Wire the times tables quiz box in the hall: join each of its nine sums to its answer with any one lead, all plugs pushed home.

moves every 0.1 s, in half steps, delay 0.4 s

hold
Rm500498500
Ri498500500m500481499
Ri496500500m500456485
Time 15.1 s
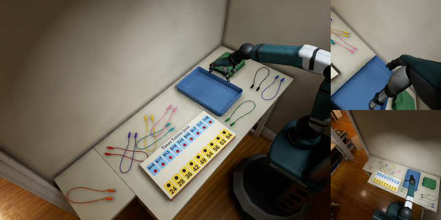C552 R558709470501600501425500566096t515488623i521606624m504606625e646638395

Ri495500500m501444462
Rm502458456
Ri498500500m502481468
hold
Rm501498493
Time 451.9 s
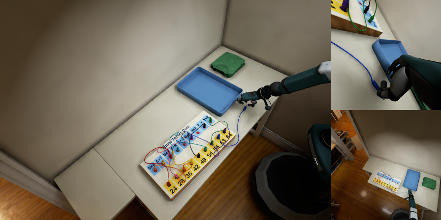C552 R601757453507598517408499540012t517528606i517566607m506544574e674641398

R500502500
R500512502
R500524502
R500536502
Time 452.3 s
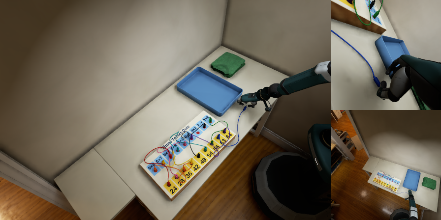C552 R602760454508598519408500538013t517528607i518567608m506544575e672642400

R500540502t500504500i500495500
R500532500t500505498i500496498m500500499
R500520500t500504500i500496500m500500499
R500508500t501504498i501495498
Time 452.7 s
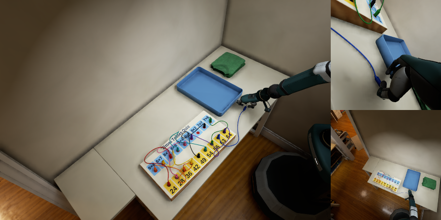C552 R602762454508598519408500538012t517528607i518567608m506544575e671642401

Rt500500501i500499501m500500501
R500500500504494498500t501502499i501496499m500500499
R500500500512484497500t500498501i500501501m500500501
R498500498524472495500t500499500
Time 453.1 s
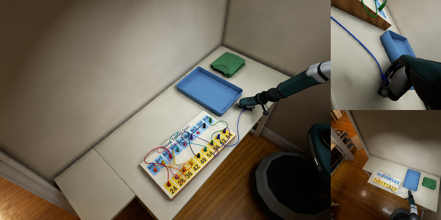C552 R602769454508598519408500538007t517532606i518563607m506544574e666645405

R498498498532462494500i499502501
R500500498540458492500
R500500498544458496500
R500500498546462498500
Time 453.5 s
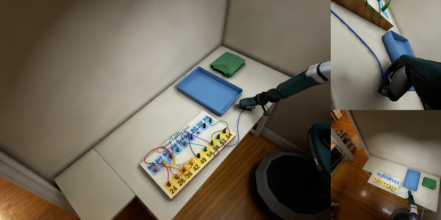C552 R602769454508597524406500533003t518533606i519560607m506543573e666645405

R500500498546466502500
R500504498536476504500
R500508498524486503500t500505500i501495500
R500508500i500499500
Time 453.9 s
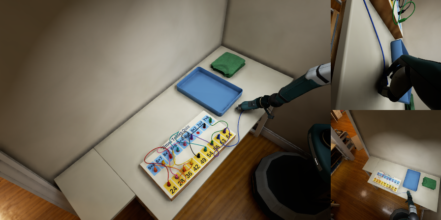C552 R602769455501585552400499503006t518532606i518562608m506543575e665645405

R502510500504498500500
R502510500t501501499i501496498m500500499
R500508500t502507496i502489495m500500497
R500500500t502513492i503483491
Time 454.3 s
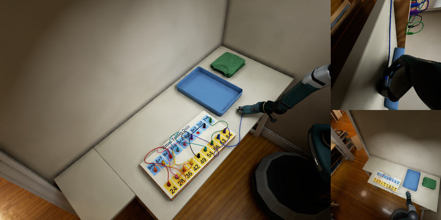C552 R601769455488568572401500484005t518533606i518561608m506543575e661648407

R502488500t503516491i503484491m500500497
R502472500t503517490i503484491m500500497
R502462500t502514492i501487493m500500497
R500464500t502510494i501491495m500500497
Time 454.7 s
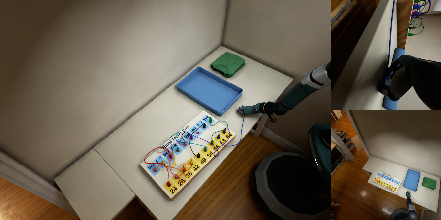C552 R601769456487566574401500483001t517535606i518560607m506544573e660648407

R500474500t501508495i502493496m500500497
Ri501493497m500500497
R500496500m500500497
hold
